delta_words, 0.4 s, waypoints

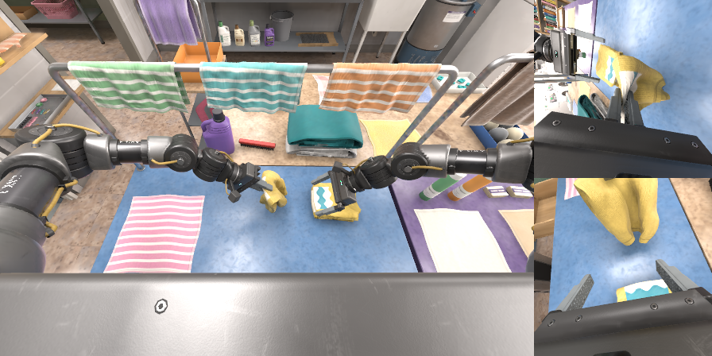R 174 627 313, -67 75 0, 0 1 100, 110. L 1 587 325, 77 64 0, -64 77 0, 7. Base. Head 0 58. Camera 1625, 0 85 53, 100 0 0

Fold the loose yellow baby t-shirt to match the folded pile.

R right 0 L right 6 down 4 near 1 tipaway 0 close 1 B500500500 E500500
